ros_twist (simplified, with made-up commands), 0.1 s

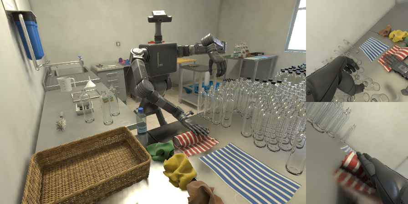R 555 -130 -11, 55 -10 -83, 82 -9 56, 30, tips 57 103 74, 27 144 96, 4 154 102, -17 145 98, -40 122 86. L 504 54 363, 0 0 -100, -97 22 0, 46, tips 15 -16 125, 21 -77 125, 4 -78 126, -13 -78 122, -28 -80 109. Base. Camera 1121 -834 604, -77 52 -38, 57 82 -4

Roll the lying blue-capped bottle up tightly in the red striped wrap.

right_twist: {linear: {x: 0.000, y: 0.000, z: 0.000}, angular: {x: 0.00, y: 0.00, z: 0.00}}
right_gripper: {position: 0.030}
right_thumb: {thumb_x: 0.000, thumb_y: 0.000, thumb_z: 0.000}
right_index: {index_x: 0.000, index_y: 0.000, index_z: 0.000}
right_middle: {middle_x: 0.000, middle_y: 0.000, middle_z: 0.000}
right_ring: {ring_x: 0.000, ring_y: 0.000, ring_z: 0.000}
right_little: {little_x: 0.000, little_y: 0.010, little_z: -0.005}
left_twist: {linear: {x: -0.004, y: -0.001, z: 0.002}, angular: {x: 0.00, y: 0.00, z: 0.00}}
left_gripper: {position: 0.046}
left_thumb: {thumb_x: 0.000, thumb_y: 0.000, thumb_z: 0.000}
left_index: {index_x: 0.000, index_y: 0.000, index_z: 0.000}
left_middle: {middle_x: 0.000, middle_y: 0.000, middle_z: 0.000}
left_ring: {ring_x: 0.000, ring_y: 0.000, ring_z: 0.000}
left_little: {little_x: 0.000, little_y: 0.000, little_z: 0.000}
cmd_vel: {linear: {x: 0.000, y: 0.000}, angular: {z: 0.00}}
